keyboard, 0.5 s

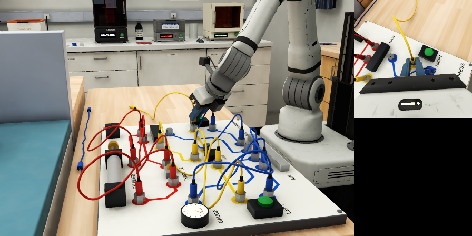R 55 327 1025, -42 77 49, 76 0 65, 12. Base. Camera 402, 0 31 95, 100 0 0

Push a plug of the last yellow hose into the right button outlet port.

> f5 x12
